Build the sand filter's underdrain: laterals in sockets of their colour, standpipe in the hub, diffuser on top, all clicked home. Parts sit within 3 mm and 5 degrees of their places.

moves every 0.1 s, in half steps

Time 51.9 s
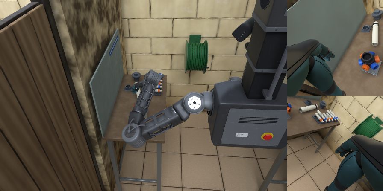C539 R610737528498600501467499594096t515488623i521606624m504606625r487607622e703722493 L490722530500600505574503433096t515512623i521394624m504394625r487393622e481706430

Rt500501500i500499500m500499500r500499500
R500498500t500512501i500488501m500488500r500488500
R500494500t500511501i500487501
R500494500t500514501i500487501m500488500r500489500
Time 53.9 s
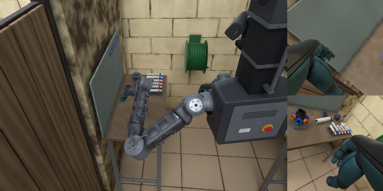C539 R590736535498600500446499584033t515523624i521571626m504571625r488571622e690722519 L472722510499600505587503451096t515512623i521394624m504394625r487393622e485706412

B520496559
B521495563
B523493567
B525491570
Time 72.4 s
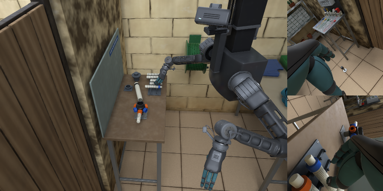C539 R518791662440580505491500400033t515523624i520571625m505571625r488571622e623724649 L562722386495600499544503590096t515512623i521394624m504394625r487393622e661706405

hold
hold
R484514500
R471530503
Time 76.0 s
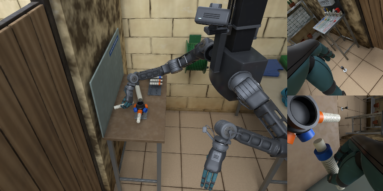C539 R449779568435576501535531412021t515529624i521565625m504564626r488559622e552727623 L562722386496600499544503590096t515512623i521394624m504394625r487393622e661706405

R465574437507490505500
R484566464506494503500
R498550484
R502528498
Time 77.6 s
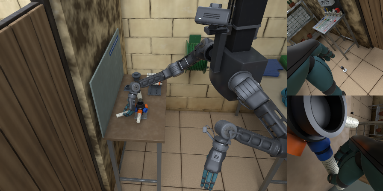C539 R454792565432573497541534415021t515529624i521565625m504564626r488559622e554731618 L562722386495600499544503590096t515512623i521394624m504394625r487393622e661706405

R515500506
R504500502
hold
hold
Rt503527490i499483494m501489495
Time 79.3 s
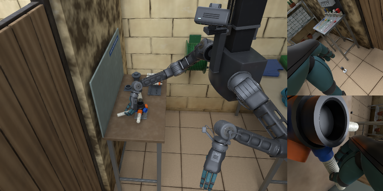C539 R457791567430572496540534415019t511532623i520566626m504565626r488558622e559732623 L561721385495600499544503590096t515512623i521394624m504394625r487393622e662706405

hold
R532508518
Rt514541474
hold
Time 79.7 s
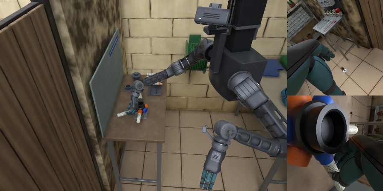C539 R459791567430572496540534415015t508536622i520567626m504565626r488558622e560732625 L562722385495600499544503590096t515512623i521394624m504394625r487393622e661706405

R522510515
R511510507
R502510502
R494510499
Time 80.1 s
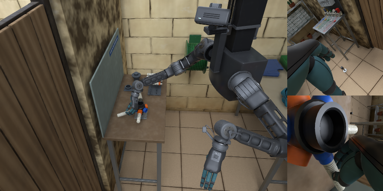C539 R458791567431573497540534415014t508536622i521566626m505565626r488558622e559732623 L562722386495600499544503590096t515512623i521394624m504394625r487393622e661706405

R492512497
hold
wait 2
R496512500t506523490i499483494m500490496
R498512502t500501500i500500501m500499500
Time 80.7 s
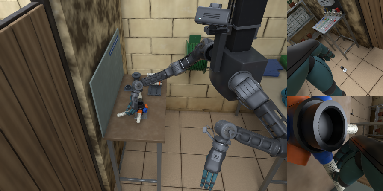C539 R458791567432573497541534415015t508536622i521566626m505564626r488558622e558732623 L563722386496600499544503590096t515512623i521394624m504394625r487393622e661706405

R500512502t500498500i500502500m500502500r500502500
R504506502t500497500i500504500m500505500r500505500
R513486506t503489501i500509499m500511500r500514500
R527460511t505494501i500502499m500503499r500507500
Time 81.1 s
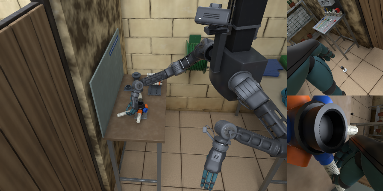C539 R459790567432573497541534415025t508531622i521571626m505570626r488563622e559732624 L562722386495600499544503590096t515512623i521394624m504394625r487393622e661706405

R537430527500508498500t505492502i500501500m499502500r500508500
R539410541498518496500t504496502i500498500
R538408551499534494500i500499500m499500500e535480559
R532418554497550490500t502499500
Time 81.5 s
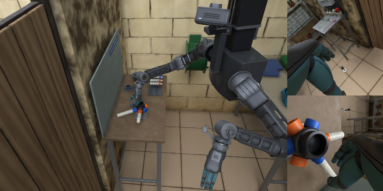C539 R468773576434575507529534410034t513523624i521572626m504572626r488571622e566728637 L562722386495600499544503590096t515512623i521394624m504394625r487393622e661706405

R524434551495558487500t501500500
R518448551495562487500
R518458551495562489500
R520462551493562489500
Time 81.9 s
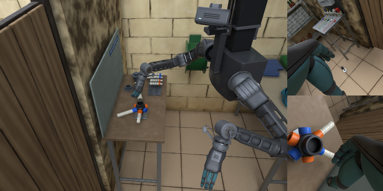C539 R473761588449581531490530405034t514523624i521571626m504571626r488571622e571725643 L562722386495600499544503590096t515512623i521394624m504394625r487393622e661706405

R520466553491562489500t501500500e519504506
R517470556491562491500
R519476559491562493500
R521478561491562493500
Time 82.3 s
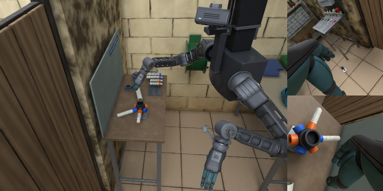C539 R478754601473586543449526418034t515523624i521571626m504571626r488571622e576726645 L562722386495600499544503590096t515512623i521394624m504394625r487393622e661706405

R523482563489562495500
R523486563488562497500
R522490565488562497500
R522494565488562499500e527516495
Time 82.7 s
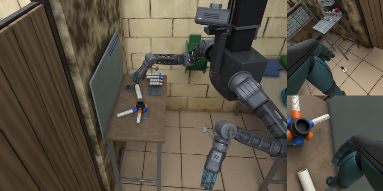C539 R484751615496590543418522447034t515523624i521571626m504571626r488571622e581727646 L563722386495600499544503590096t515512623i521394624m504394625r487393622e661706405

R522498567488562501500e529518491
R524502567490562501500e527518491
R524504567490562503500
R524508567489560505500
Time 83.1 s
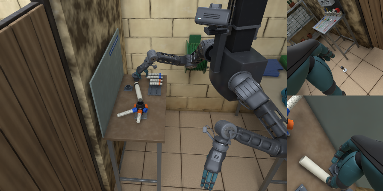C539 R490751629513594532402517489034t515523624i521571626m504571626r488571622e587731644 L562722386495600499544503590096t515512623i521394624m504394625r487393622e661707405

R526512568491560505500
R526516568491562505500
R526518566493562507500
R525522563493560509500
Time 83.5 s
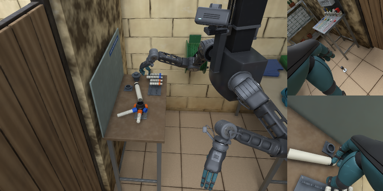C539 R496754644519597517407513533034t515523624i521571626m504571626r488571622e593735640 L562722386495600499544503590096t515512623i521394624m504394625r487393622e661707405

R525528561495560509500
R525532559497560510500
R525536557497560510500
R524540555499562512500
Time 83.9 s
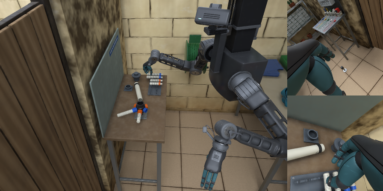C539 R501761656517599504430509571034t515523624i521571626m504571626r488571622e597740634 L562722386495600499544503590096t515512623i521394624m504394625r487393622e661707405

R522544551501562512500
R521548547501560510500
R521550545503560510500
R519552541505560511500
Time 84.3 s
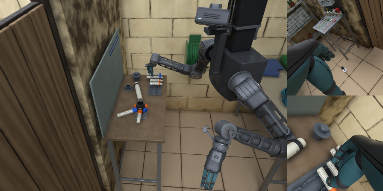C539 R505770666509600498464505593034t515523624i521571626m504571626r488571622e596744626 L563722386495600499544503590096t515512623i521394624m504394625r487393622e661707405

R518558536505556511500e487510472
R513560530505550509500
R510554521505536505500
R507546511504520502500
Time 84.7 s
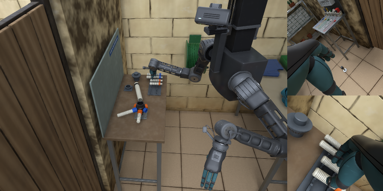C539 R508783674501600499506501600034t515523624i521571626m504571626r488571622e593746621 L562722386495600499544503590096t515512623i521394624m504394625r487393622e661706405

R503528504
hold
hold
hold
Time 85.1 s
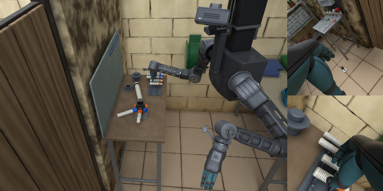C539 R509787675500600500509500600034t515523624i521571626m504571626r488571622e593747620 L562722386495600499544503590096t515512623i521394624m504394625r487393622e661706405

R503522504
R505542507500500502500
R505550505
R504548502
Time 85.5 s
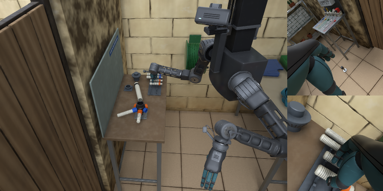C539 R510794676500600500509500600034t515523624i521571626m504571626r488571622e594747619 L563722386495600499544503590096t515512623i521394624m504394625r487393622e661706405

R502544502
R500534500t500506500i500494500m500494500r500495500
R500520500t500510500
R500508500t500505500i500494500m500495500r500495500
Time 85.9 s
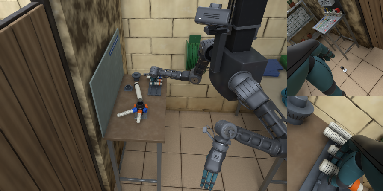C539 R510801676500600500509500600028t515525624i521569626m504568626r488569622e593747618 L563722386495600499544503590096t515512623i521394624m504394625r487393622e661706405

Ri500494500m500494500r500495500
Rt500504499i500496499m500498499r500493500
Rt501511497i500494498m500498499
R500502498t502519494i500492497m500497498r500497499
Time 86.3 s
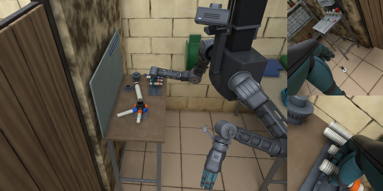C539 R510801676499600500509500600023t515527625i521565626m504565625r488563622e593747618 L562722386495600499544503590096t515512623i521394624m504394625r487393622e661706405

R500498498t502519494r500496499
R500482496i500490497m500495498r500496498
R501464492498494500500t501517495
R502454482498478500500t500517495e533498514
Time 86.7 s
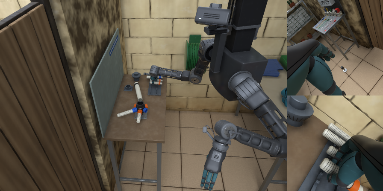C539 R510798675499600500507500600021t517529624i521565626m504564625r487563622e594748618 L562722386495600499544503590096t515512623i521394624m504394625r487393622e661706405

R505454472496462500500i499489497r500497499e552496520
R506462466494450499500e560492521
R505472462494442499500
R505478460494440499500
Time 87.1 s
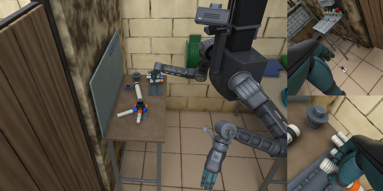C539 R511789668501600497472504596021t516529624i521565626m503564625r487563622e606746623 L562722386495600499544503590096t515512623i521394624m504394625r487393622e661706405

R507482459494440499500
R505484458494440499500
R503486458494440497500t498517495m501496499
R505488458495440495500e535468544
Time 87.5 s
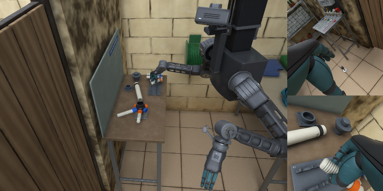C539 R512786658505600494432508573021t516529624i521565626m504564625r487563622e617741629 L563722386495600499544503590096t515512623i521394624m504394625r487393622e661706405

R505488456497440496500
R505490456497440496500
R503490456497440496500
R503490456497440496500
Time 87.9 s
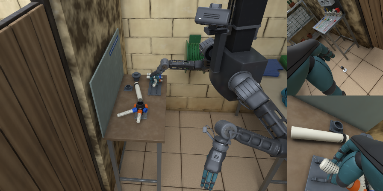C539 R513784648511599496407512535021t516529624i521565626m504564625r487563622e621734639 L563722386495600499544503590096t515512623i521394624m504394625r487393622e661706405

R505490456497440496500
R505492454499440494500
R505492454499440494500
R504490454501440494500
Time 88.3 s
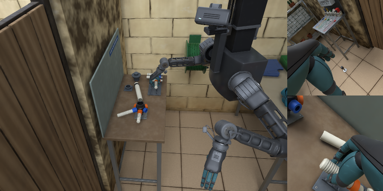C539 R515782638516599501402516490021t516529624i521565626m504564625r487563622e620726648 L563722386495600499544503590096t515512623i521394624m504394625r487393622e661706405

R505492454501440494500
R506494452501440494500
R506494452500440496500
R504492452502440496500
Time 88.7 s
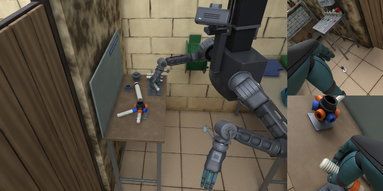C539 R516780628518598511417521448021t516529624i521565626m504564625r487563622e614720655 L562722386496600499544503590096t515512623i521394624m504394625r487393622e661706405

R506494452504440497500
R506494452504440497500
R506494452504440497500
R506494452504440497500
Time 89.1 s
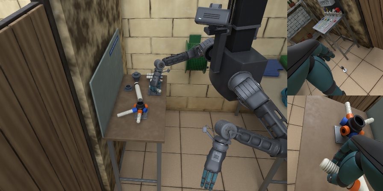C539 R518779618513597522449525418021t516529624i521565626m504564625r487563622e604714659 L563722386496600499544503590096t515512623i521394624m504394625r487393622e661706405

R506494452504440497500
R508496451504440497500
R508496451504440498500
R508496451506440501500
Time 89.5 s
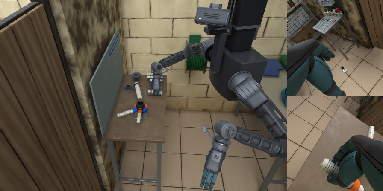C539 R519778608503596529491529405021t516529624i521565626m504564625r487563622e593712660 L562722386496600499544503590096t515512623i521394624m504394625r487393622e661706405

R508498451506440501500
R506506452504444500500
R504514454504450500500
R498524464504464500500t498517495r501496499
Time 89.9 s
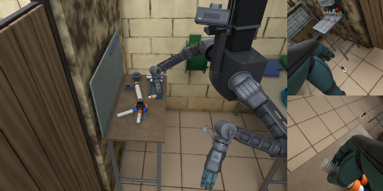C539 R520780598489594531531533411021t516529624i521565626m504564625r487563622e584716656 L562722386496600499544503590096t515512623i521394624m504394625r487393622e661706405

R495530475502480500500
R495522487500492500500
hold
R500500500500500500500
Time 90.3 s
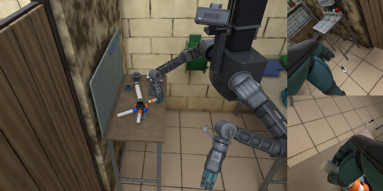C539 R519784594486594531539534415021t515529624i521565625m504565625r487563622e582720653 L563722386496600499544503590096t515512623i521394624m504394625r487393622e661706405

hold
R500502500
R494518497500496498500
R491536493500492498500
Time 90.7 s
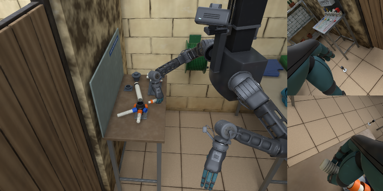C539 R518787594486594531541534416021t515529624i521565625m504565625r487563622e581721652 L563722386495600499544503590096t515512623i521394624m504394625r487393622e661706405

R485536490502492498500
R483528490502494498500
R481514490500496500500
R481504492
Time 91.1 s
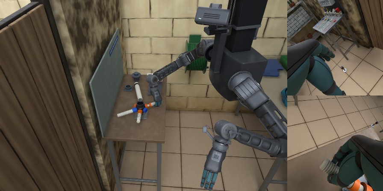C539 R514792592486594531545534417021t515529624i521565625m504565625r487563622e578725647 L562722386495600499544503590096t515512623i521394624m504394625r487393622e661706405

R479500489
R479500489
R485498492
hold
